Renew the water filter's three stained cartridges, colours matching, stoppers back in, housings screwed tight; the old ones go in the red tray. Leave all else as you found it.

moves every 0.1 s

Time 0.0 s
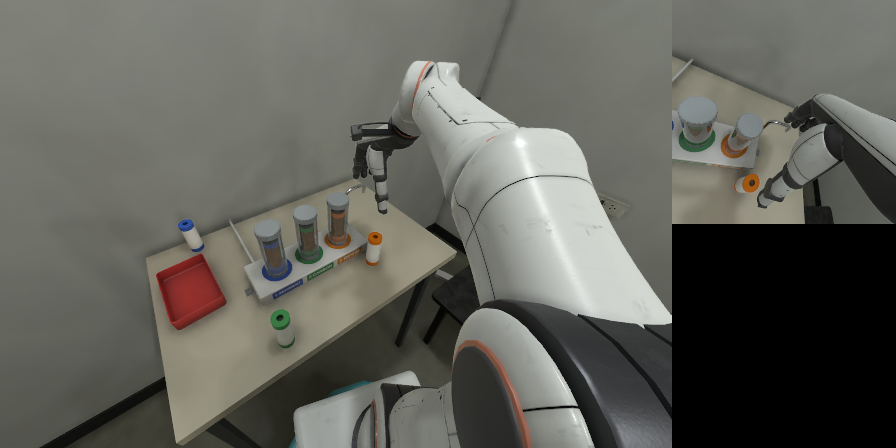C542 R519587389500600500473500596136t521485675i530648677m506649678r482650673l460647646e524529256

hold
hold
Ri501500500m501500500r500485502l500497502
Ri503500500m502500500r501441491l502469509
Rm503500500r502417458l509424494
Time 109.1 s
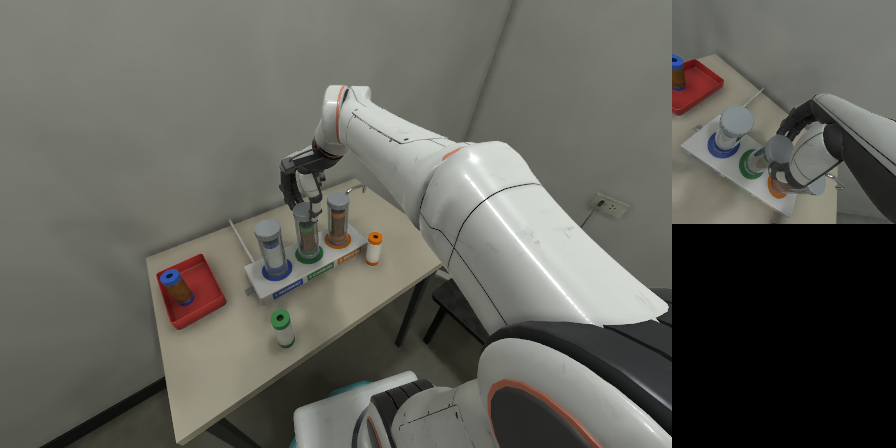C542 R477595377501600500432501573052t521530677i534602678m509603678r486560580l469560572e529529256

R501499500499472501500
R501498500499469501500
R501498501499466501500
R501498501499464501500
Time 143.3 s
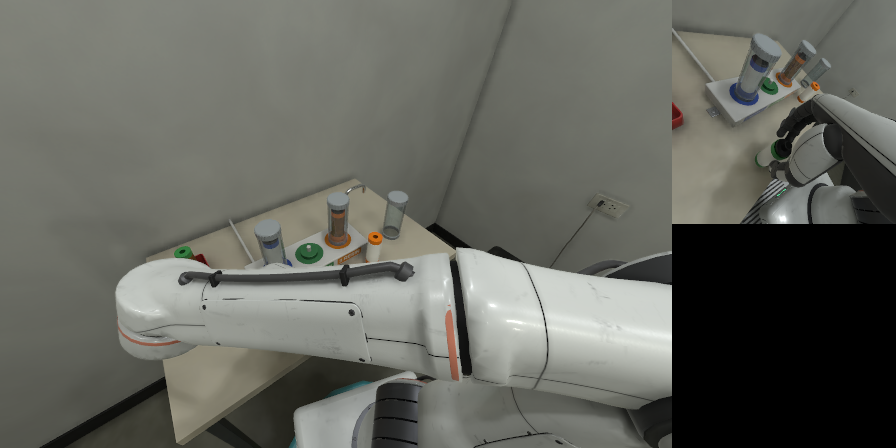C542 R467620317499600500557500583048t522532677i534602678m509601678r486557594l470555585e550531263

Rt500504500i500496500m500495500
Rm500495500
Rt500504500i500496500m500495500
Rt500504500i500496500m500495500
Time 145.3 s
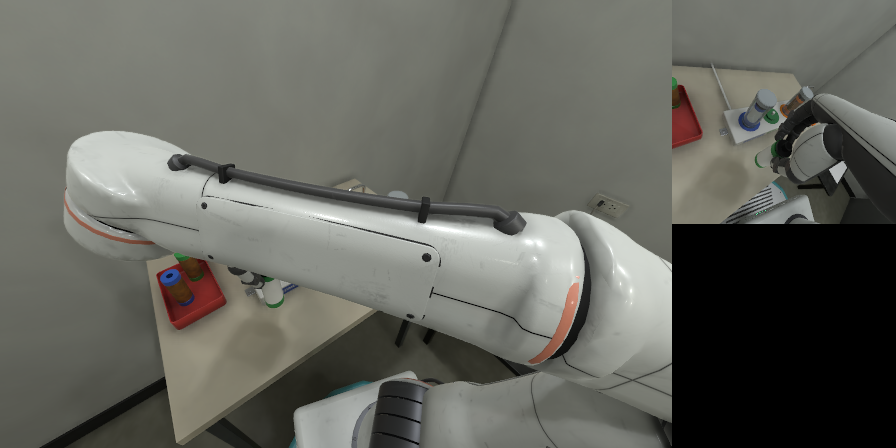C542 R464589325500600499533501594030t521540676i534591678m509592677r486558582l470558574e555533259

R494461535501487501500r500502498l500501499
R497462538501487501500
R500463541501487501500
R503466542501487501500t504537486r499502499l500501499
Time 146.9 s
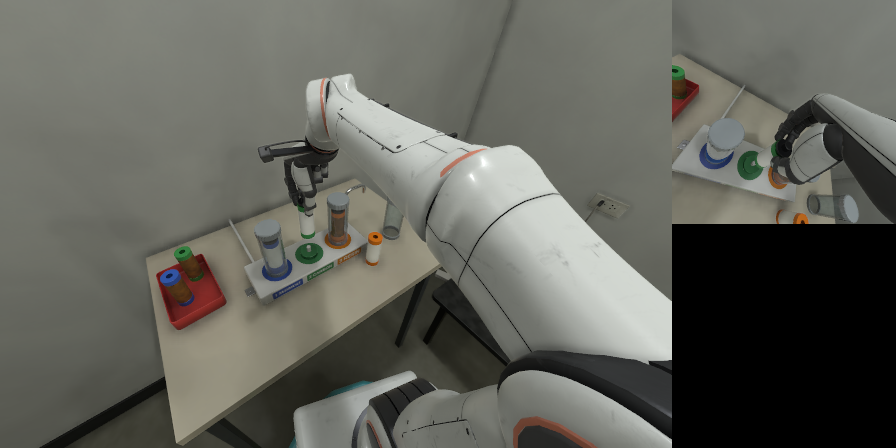C542 R477592377500600499455501590030t521540676i534591678m509592678r485561579l469560572e531529254

R500522499500496500500
R500515499500497500500
R500510499
R500507499500499501500
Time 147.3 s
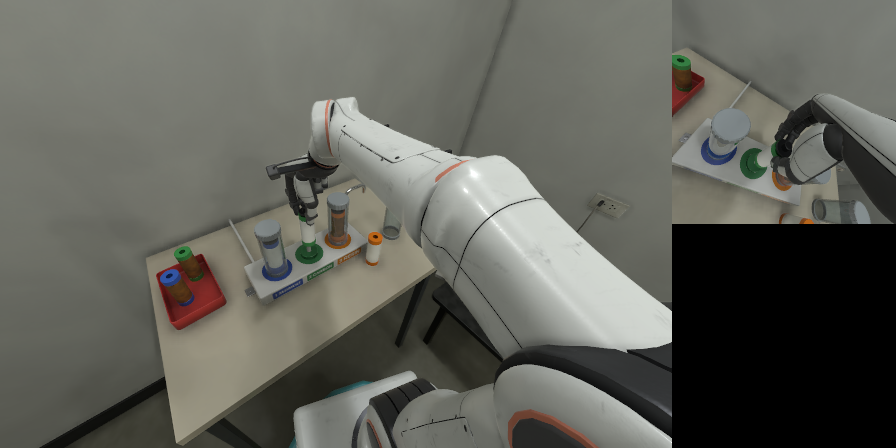C542 R477599377500600499452501588030t521540676i534591678m509592678r485561579l469560572e531529254

R500504499
R501503499
hold
R501500500
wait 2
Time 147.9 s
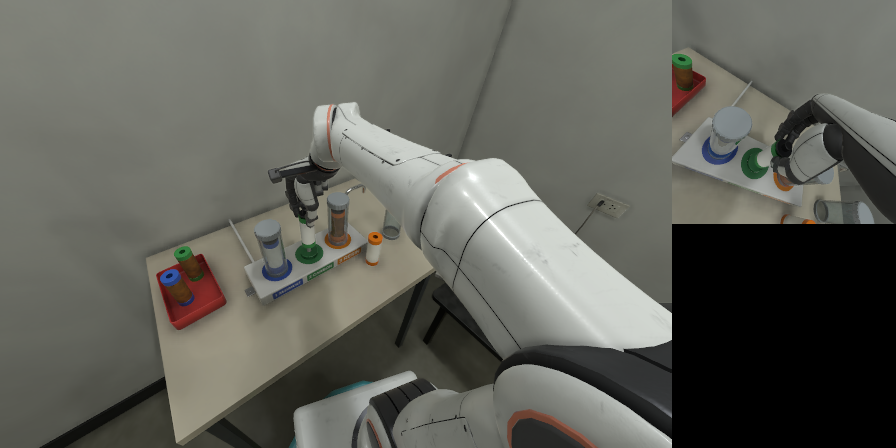C542 R477600377500600499452501587030t521540676i534591678m509592678r485561579l469560572e530529254

R500504500
R499507500
R500508500
R500505500
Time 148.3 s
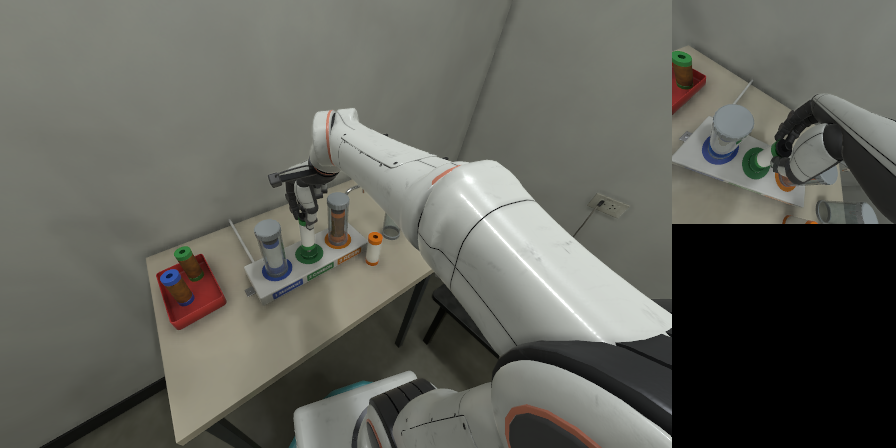C542 R477603377500600499452501588030t521540676i534591678m509592678r485561579l469560572e530529254

R501504499
R501504499
R501505499t505536487i496480493m499482492
R500506500
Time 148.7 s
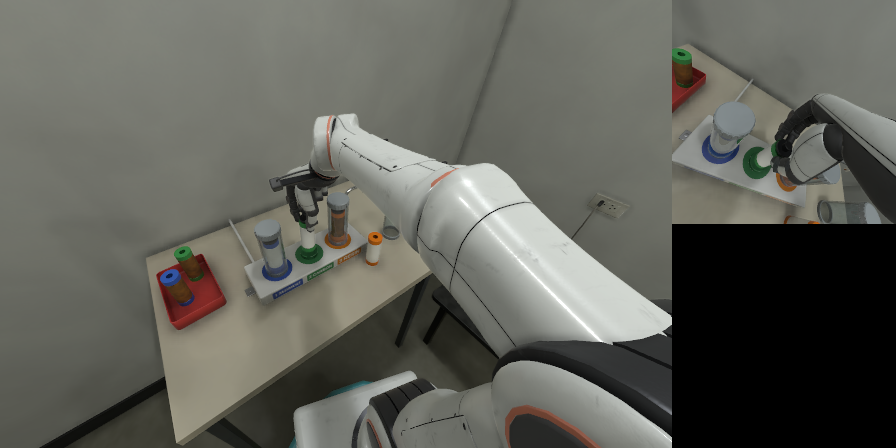C542 R477604377500600499452501588030t521540676i534591678m509592677r485561579l469560572e530529254

hold
hold
hold
R501506499
R501510498
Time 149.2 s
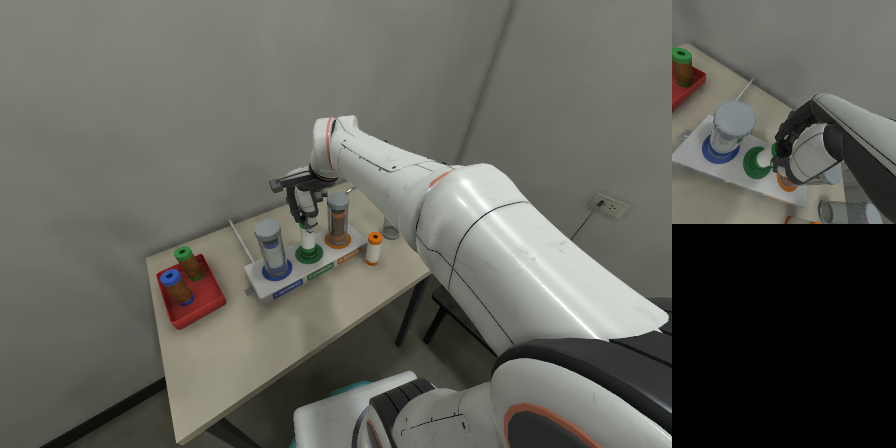C542 R477605377500600499452501588030t522540676i533591678m508592677r485561579l469560572e530529255

R501512498
R501513499
R501513499
R501512499
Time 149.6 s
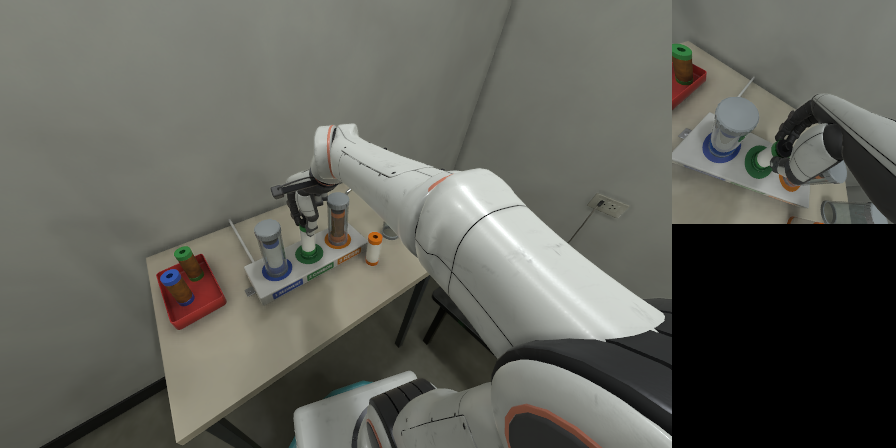C542 R477608377499600500452500588030t522540676i533590678m508591677r485561579l469560572e530529255

R502512499t503538486i498482494m500484494
R502512499
hold
R502512499499500499500
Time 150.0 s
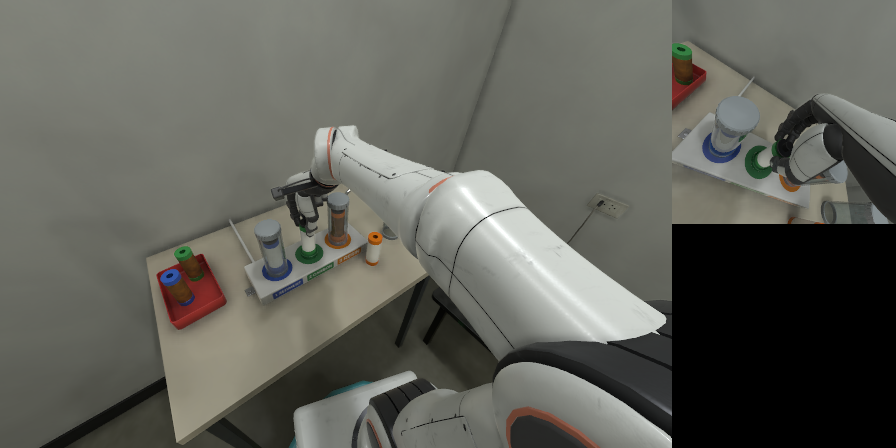C542 R477608377499600500452499588029t523540676i535590677m508591676r485561579l469560572e530529255

hold
R502511499t502529491i497487496m500488496
R501505500t500510498i499495499m500496499
R501500500t500499500i500501500m500499500
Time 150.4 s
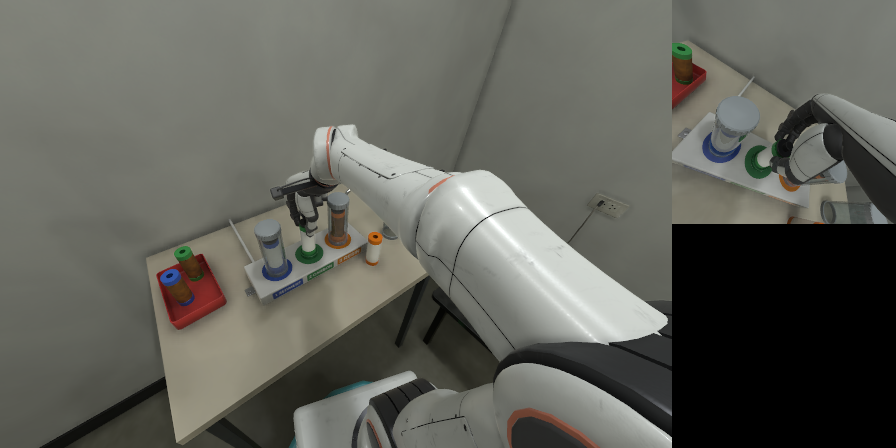C542 R477608377500600500452500588030t523540676i535591678m508592677r485561579l469560572e531529254

R501499500t500499500i500501500m500501500
R501499500t500499500i500501500m500501500
Rt500499500i500502500m500502500
R500498500t499495500i500506500m500506500r500499502l500499502
R500490500t499492500i499510500m500510501
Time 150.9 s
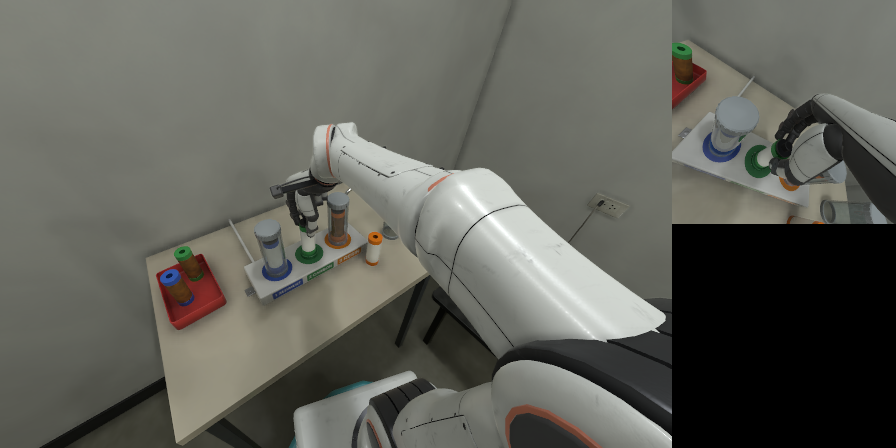C542 R477607377500600499452501588038t523536677i535595678m508596677r485561580l468559572e530529254

R500479500t499494500i499507500m501507501r500497508l501497507
R500469501t499498500m501502501r500498505l502496506
R499466504r501496506l501498507
R494475513r501498505l501500505
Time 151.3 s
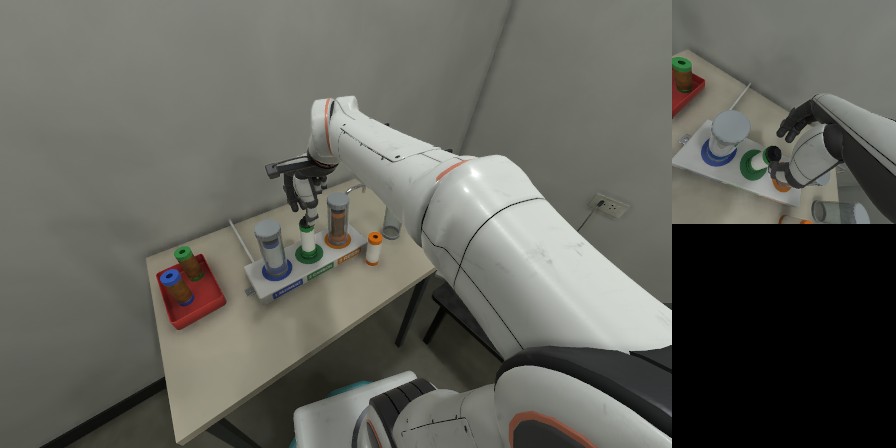C542 R476598378500600500452500588050t522530677i534602678m509602678r486558587l469555579e531529254

R490489521
R491502518r500500503l501500503
R494507511r499501502
R498510504r499501502
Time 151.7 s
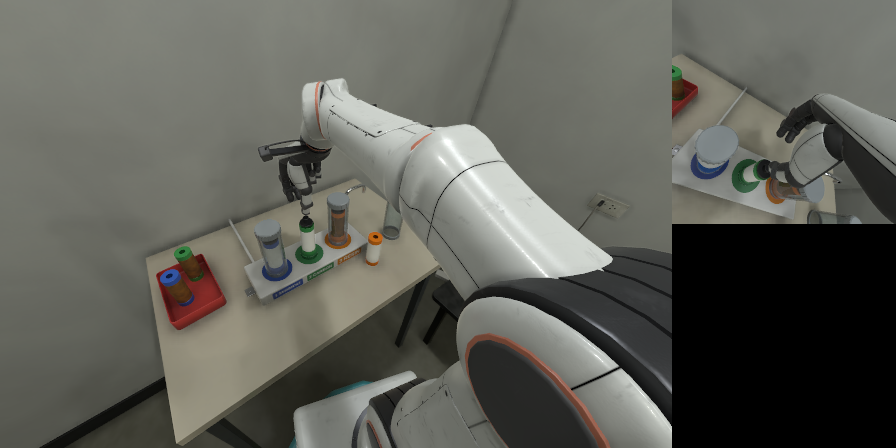C542 R473594385500600499452501587050t522531677i534602678m509602678r486556592l470555585e528528262

R500513500
R501514499
R502515499
R502520499
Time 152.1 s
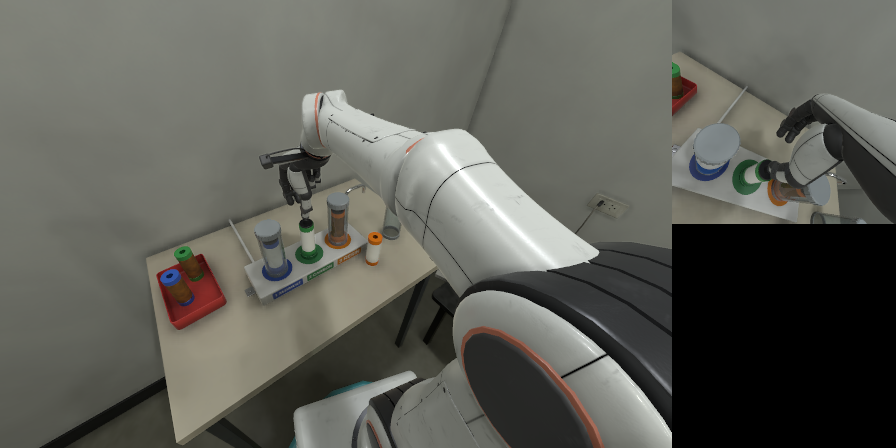C542 R472598385500600499452501588049t522531676i534602678m509602678r486557593l470556585e528528263

R502524498
R501525499t499499501
R500521500
R500503500t499497502
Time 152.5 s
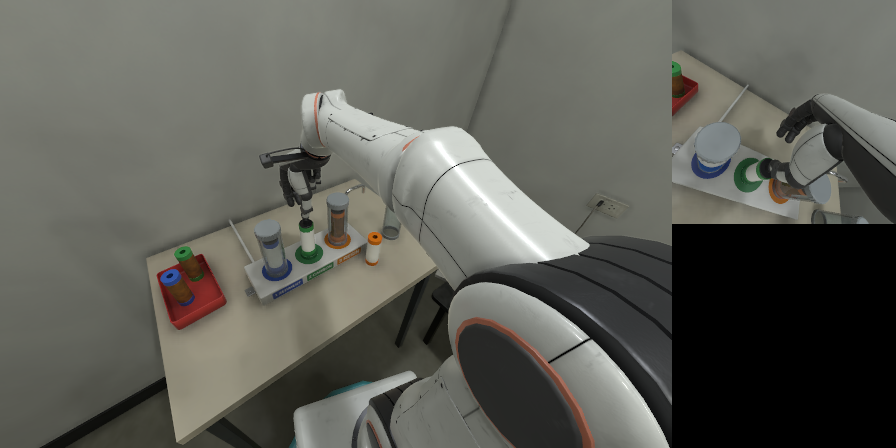C542 R472598385500600497452503588047t522533675i534602678m509602678r486557593l470556585e527528264

R500486501
R500481501t499496502
R501486500t501500500
R501496499t501501499
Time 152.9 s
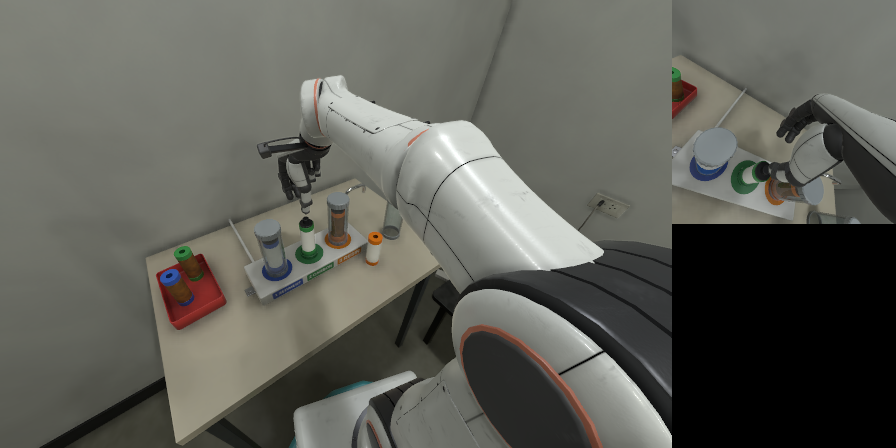C542 R473593385500600499452501588051t521529678i534602678m509602678r486557593l470556585e528528263

hold
hold
hold
R507488502t500497500i500503500m500503500
